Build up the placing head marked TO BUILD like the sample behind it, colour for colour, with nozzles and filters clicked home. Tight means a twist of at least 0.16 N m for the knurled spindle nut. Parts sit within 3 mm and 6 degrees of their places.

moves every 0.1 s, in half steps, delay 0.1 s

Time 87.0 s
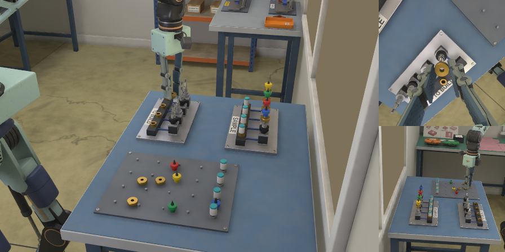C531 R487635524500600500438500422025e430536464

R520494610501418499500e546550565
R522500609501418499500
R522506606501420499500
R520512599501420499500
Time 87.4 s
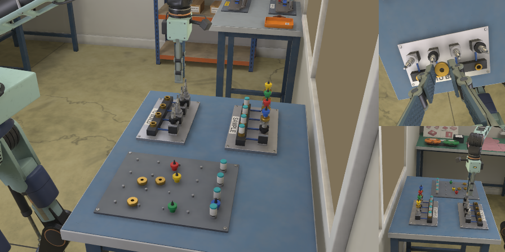C531 R492633548499600500495499400025e441547479

R515518573501420496500
R507520547501424496500e513534532
R504512521501452499500
hold
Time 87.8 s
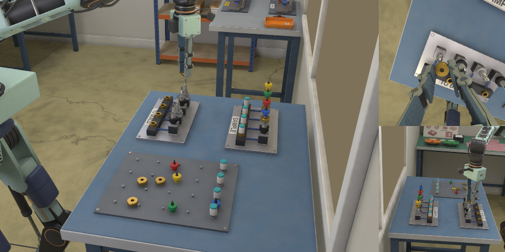C531 R495637565500600500553500415025e445556493

hold
hold
hold
R500506500
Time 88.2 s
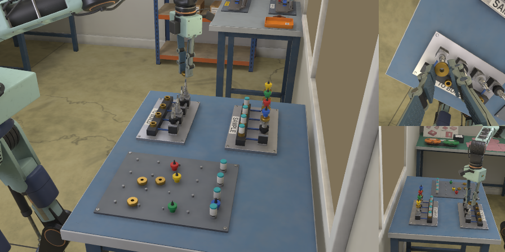C531 R496637565500600500559500419025e446557494

R499512499
R499516499
R501514499
R501516501
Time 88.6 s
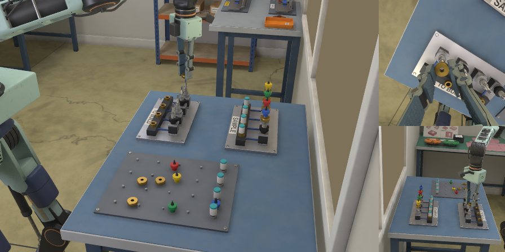C531 R495639565500600500558500419025e446558494

R500518500
R500518500
R501516499
R500514500
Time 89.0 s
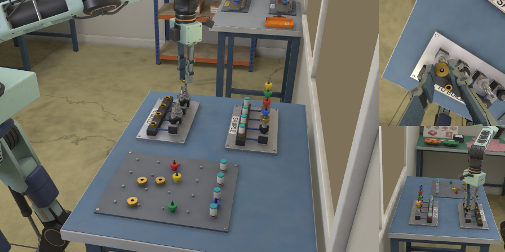C531 R495643565500600500558500419025e447560494

R500512500
R500506500
hold
hold
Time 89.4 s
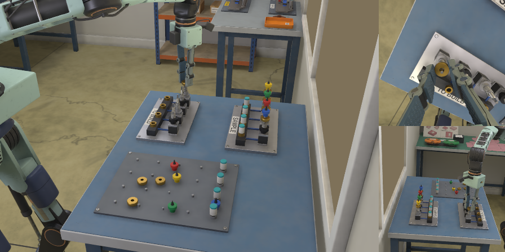C531 R495645565500600500558500419025e447561494

R500502500500544500500
R500502500500590500500e496490501
R500502500500608500500
R500502500500608500500
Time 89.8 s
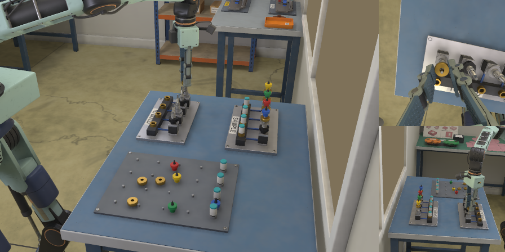C531 R496646565500600500518500402025e447559495

R500502500500608500500
R500502500500606500500e494486506
R500502500500608500500
R500502500501608501500
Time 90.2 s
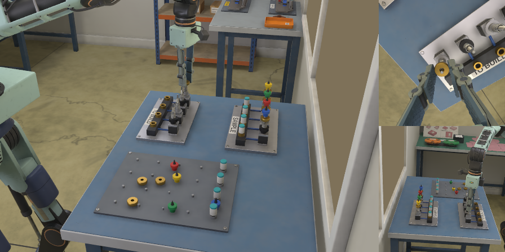C531 R495646565500600500449500414025e445555497

R500502500500608500500
R500502500500608500500
R500502500500606500500e492486511
R501502501500608500500
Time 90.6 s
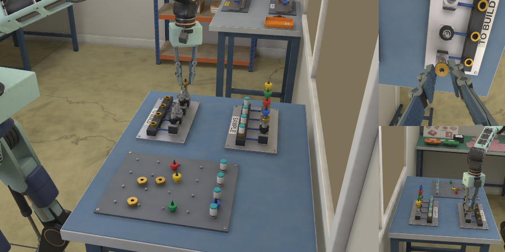C531 R495646565500600500401500489025e443551499

R501502501500608500500
R501502501500610500500
R501502501500608500500e492486514
R501502501500608500500
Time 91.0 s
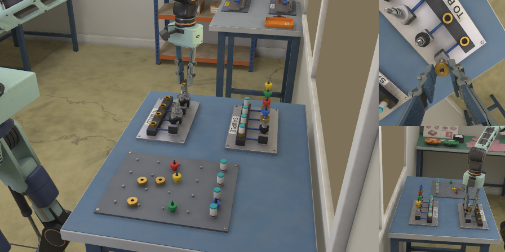C531 R495646565500600500418500557025e441547503

R501502501501608501500
R501502501503608500500
R501500501501608499500
R503500500500608500500e489488517
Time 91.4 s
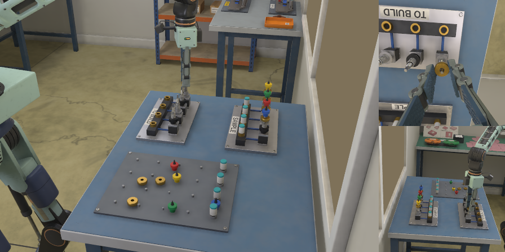C531 R495646565500600500496500600025e438544507

R503500500500608500500
R503500500501608499500
R503500500501608499500
R503500500500608500500
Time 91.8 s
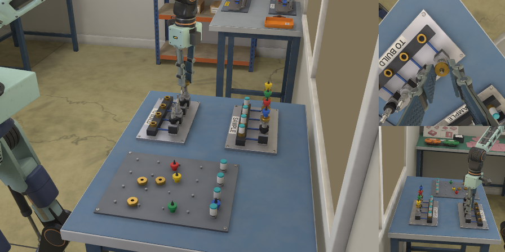C531 R495646565500600500571500571025e436541512

R501500499500610500500e487492518
R501500499500608500500
R501500499500608500500
R500500500500608500500
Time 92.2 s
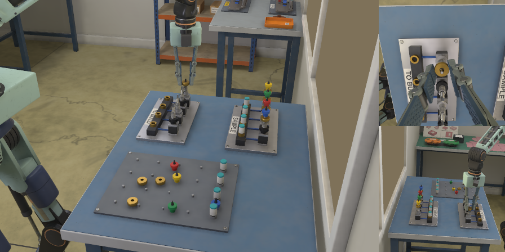C531 R495646565500600500600500496025e433539516

R500500500500608500500
R500500500500602500500
R500502500499582501500e475498548
R499502499499560501500e461502574
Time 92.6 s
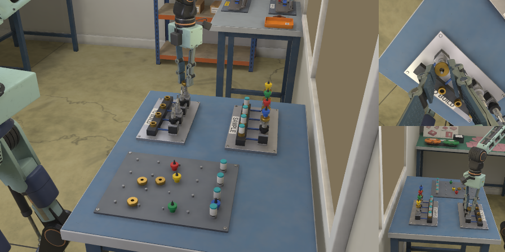C531 R495646565500600500568500427025e429537522

R499504499499548501500e452512588
R497504497497546500500e450526596
R499502499499536499500e457530581
R500500500499518499500
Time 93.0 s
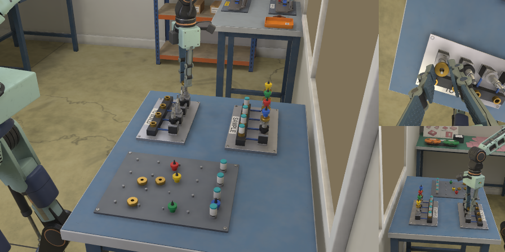C531 R495646565500600501536501407025e420540540

hold
hold
R500500500499500499510
hold
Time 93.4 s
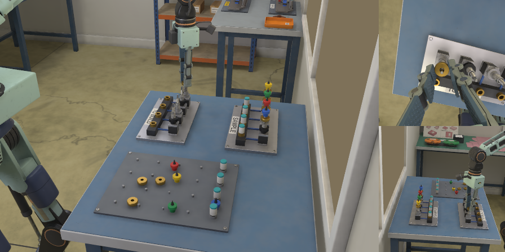C531 R495646565500600501532501405025e417542545

hold
hold
R501502499500494500500
R500500500500458500500
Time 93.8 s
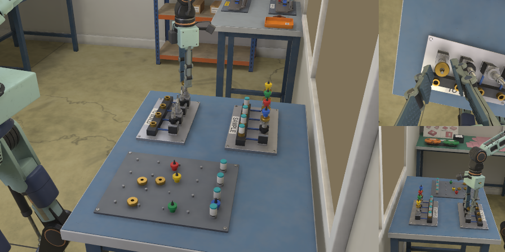C531 R495646565500600500532500405035e417542545

R499500499499416501500
R499500499499396501500
R501500499500394500500
R500500500500392500500
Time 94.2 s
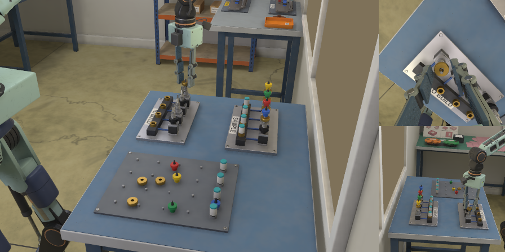C531 R495646565500600500582500442035e419540541

R500500500500392500500
R500500500500392500500
R500500500500392500500
R500500500500394500500
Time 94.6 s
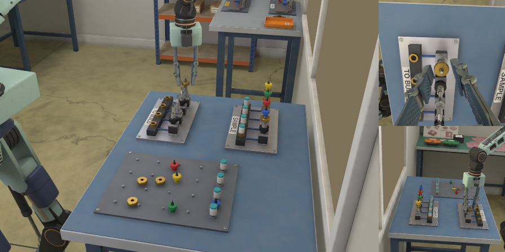C531 R495646565500600500598500520035e422538536

R500500500500392500500
R500500500500392500500e511498483
R500500500500392500500
R500500500500392500500
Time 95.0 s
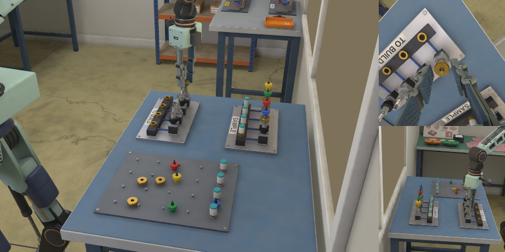C531 R495646565500600500551500586035e424537531

R500500500500392500500
R500500500499392499500
R500500500499394499500
R500500500499392501500
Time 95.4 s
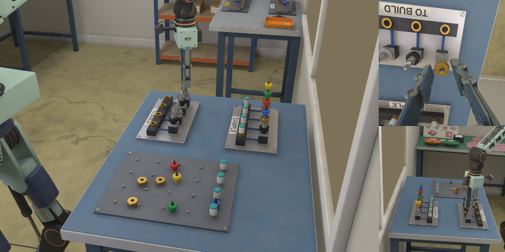C531 R495646565500600500472500596035e427537526

R500500500499392501500
R500500500500394500500
R500500500500392500500
R500500500500392500500
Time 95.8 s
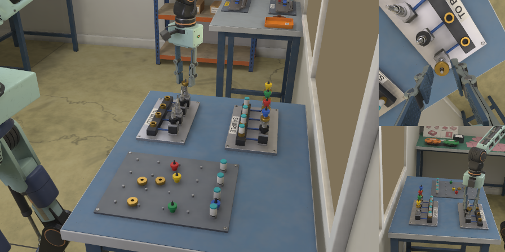C531 R495646565500600500416500554035e430538521

R500500500500394500500
R500500500500392500500
R500502500500392500500
R500500500500392500500
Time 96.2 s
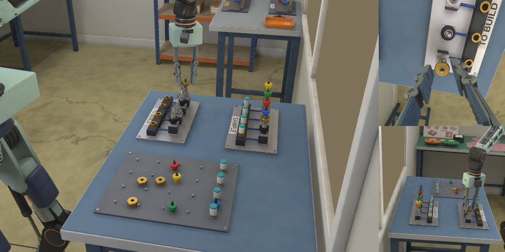C531 R496646565500600500406500465035e433540515

R500500500500392500500
R500500500500394500500
R500502500500392500500
R500500500501392499500
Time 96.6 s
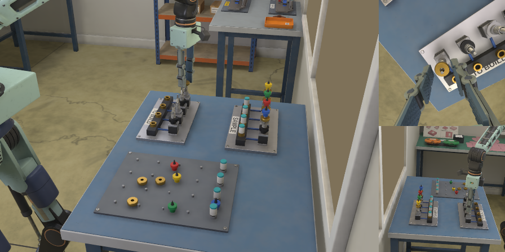C531 R496646565500600500462500408035e436542510

R500500500501394499500
R500500500499392499500
R500500500499396499500
R500500500500434500500
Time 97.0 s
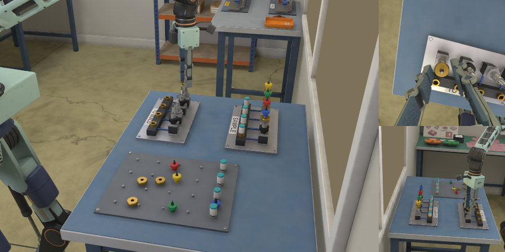C531 R496646565500600500541500409035e439545506

R499500499500476500500
R499500501
hold
R500500500500502500484
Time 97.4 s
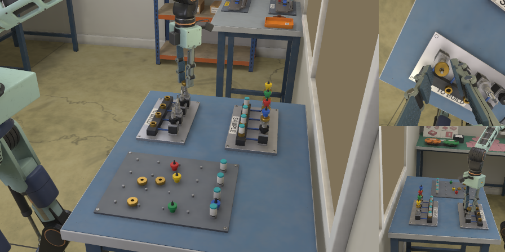C531 R495646565500600500559500419035e440546504

hold
hold
hold
hold
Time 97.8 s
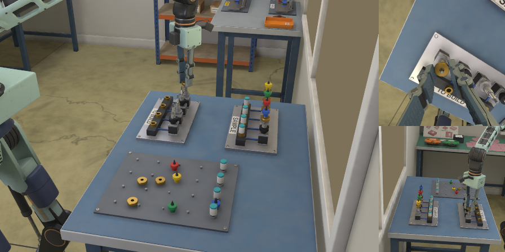C531 R495646565500600500558500419026e440546504

hold
R500500500500504500500
R500500500501540501490
R500500500501584501500
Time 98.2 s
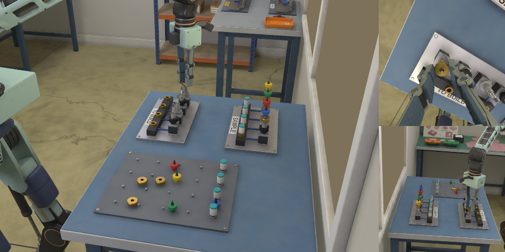C531 R495646565500600500554500416025e440546504

R500500500500604500500
R500500500500606500500
R500500500501608501500
R500500500501608501500
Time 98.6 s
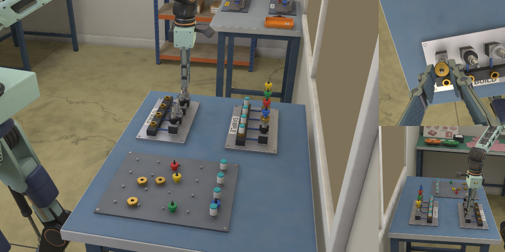C531 R495646565500600500479500402025e437543508

R500500500500608500500
R501500501500608500500
R501500501500608500500
R500500500500608500500
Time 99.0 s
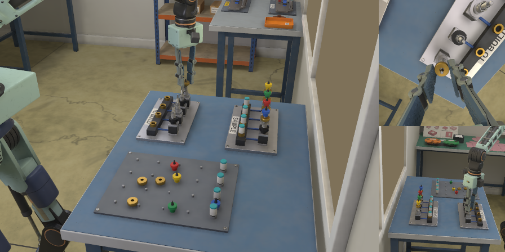C531 R495646565500600500414500448025e435541513

R500500500500608500500
R500500500500608500500
R501500501500608500500
R501500501500608500500
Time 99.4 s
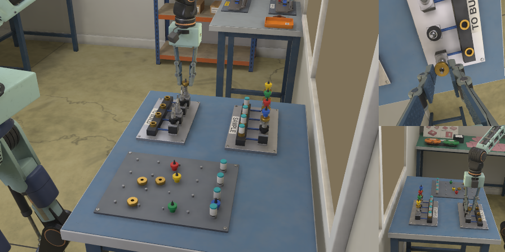C531 R495646565500600500402500518025e432539518

R500500500501606499500
R500500500500608500500
R501500501500608500500
R501500501500606500500
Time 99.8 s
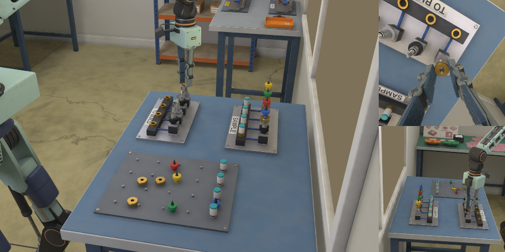C531 R495646565500600500456500590025e429538524

R500500500501606499500
R500500500501608499500
R500500500500610500500
R500500500501608501500
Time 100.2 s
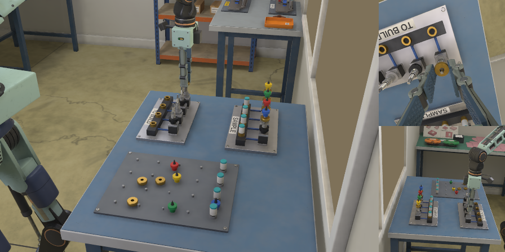C531 R495646565500600499535501594025e425537529

R500500500501606499500
R500500500501606499500
R500500500501608499500
R500500500501608499500
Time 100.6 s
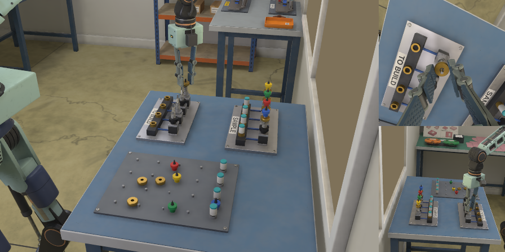C531 R495646565499600500592500538025e423538534

R500500500500608500500
R500500500500606500500
R500500500500608500500
R500500500500608500500
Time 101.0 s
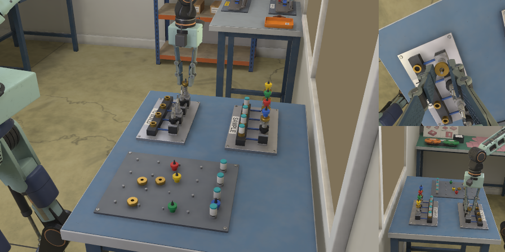C531 R495646565500600500591501458025e420540539

R500500500500608500500
R500500500500602500500
R500500500500566500500
R500500500500524500500
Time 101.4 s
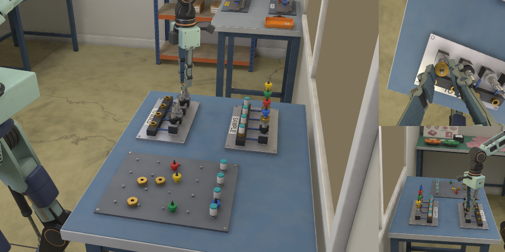C531 R495646565500600500537500407025e417542544

hold
hold
R500500500500500500510
hold
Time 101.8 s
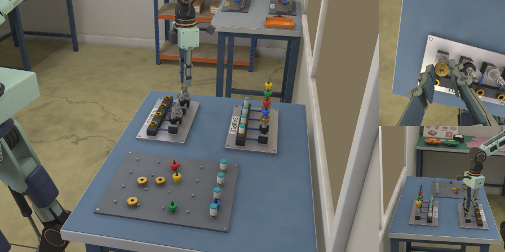C531 R495646565500600500532500405025e417542545

hold
hold
R500500500500494500500
R500500500500458500500
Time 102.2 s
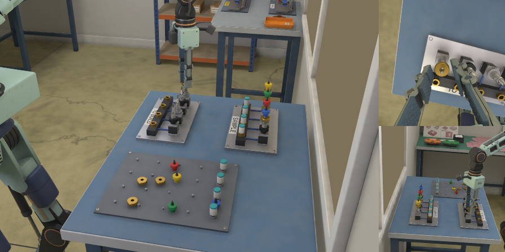C531 R495646565500600500533500406035e417542545

R501500499500418500500
R501500499500398500500
R500500500500392500500
R499500501500392500500
